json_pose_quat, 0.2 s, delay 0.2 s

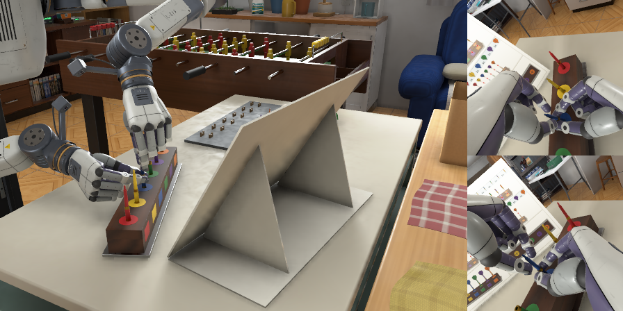R 475 83 73, 61 74 -28, 77 -64 0, 0, tips 15 38 124, 16 55 126, 7 45 63, -10 43 56, -22 41 51. L 479 87 107, 1 -1 -100, -89 45 -1, 4, tips 15 -33 125, 16 -60 126, 6 -44 74, -10 -41 66, -21 -39 60. Base. Camera 1098 -398 448, -58 71 -40, 78 63 0
{"right": {"position": [0.475, 0.083, 0.073], "rotation": [0.255, -0.723, -0.340, -0.545], "gripper": 0.000, "thumb": [0.015, 0.038, 0.124], "index": [0.016, 0.055, 0.126], "middle": [0.007, 0.045, 0.063], "ring": [-0.010, 0.043, 0.056], "little": [-0.022, 0.041, 0.051]}, "left": {"position": [0.479, 0.087, 0.107], "rotation": [0.001, -0.523, 0.852, -0.004], "gripper": 0.004, "thumb": [0.015, -0.033, 0.125], "index": [0.016, -0.060, 0.126], "middle": [0.006, -0.044, 0.074], "ring": [-0.010, -0.041, 0.066], "little": [-0.021, -0.039, 0.060]}, "base": [0.000, 0.000, 0.000]}

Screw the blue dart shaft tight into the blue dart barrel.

{"right": {"thumb": [0.016, 0.049, 0.121], "index": [0.018, 0.045, 0.122], "ring": [-0.011, 0.043, 0.057], "little": [-0.021, 0.041, 0.051]}, "left": {"position": [0.477, 0.087, 0.107], "rotation": [0.001, -0.523, 0.853, -0.003], "middle": [0.006, -0.043, 0.074], "little": [-0.021, -0.039, 0.059]}}
